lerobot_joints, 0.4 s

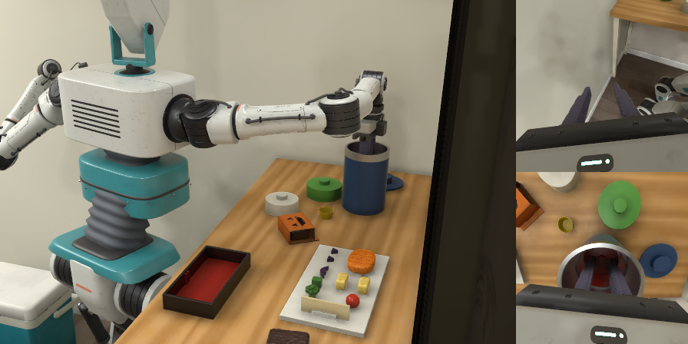R joints 111 69 -109 86 -82 91 -82, 465 -461 98, -1 1 -100, 99 12 -1, 29. L joints -31 43 68 133 -80 98 -29, 301 380 134, 51 -43 -74, -64 -77 0, 52. Torso joints 336. Base. Camera -935 -1092 707, 76 54 -37, 58 -82 0
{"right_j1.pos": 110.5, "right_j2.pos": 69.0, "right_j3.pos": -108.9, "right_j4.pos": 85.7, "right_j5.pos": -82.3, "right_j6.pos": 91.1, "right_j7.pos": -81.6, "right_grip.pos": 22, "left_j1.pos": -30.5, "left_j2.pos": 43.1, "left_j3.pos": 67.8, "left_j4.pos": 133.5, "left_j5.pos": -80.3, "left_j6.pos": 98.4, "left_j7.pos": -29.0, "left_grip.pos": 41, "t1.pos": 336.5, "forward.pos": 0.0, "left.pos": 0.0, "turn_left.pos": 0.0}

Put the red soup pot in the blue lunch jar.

{"right_j1.pos": 105.8, "right_j2.pos": 69.5, "right_j3.pos": -109.8, "right_j4.pos": 86.2, "right_j5.pos": -83.7, "right_j6.pos": 85.6, "right_j7.pos": -81.6, "right_grip.pos": 0, "left_j1.pos": -30.5, "left_j2.pos": 43.3, "left_j3.pos": 67.6, "left_j4.pos": 133.5, "left_j5.pos": -80.4, "left_j6.pos": 98.3, "left_j7.pos": -28.9, "left_grip.pos": 41, "t1.pos": 336.5, "forward.pos": -0.2, "left.pos": 0.0, "turn_left.pos": 0.0}
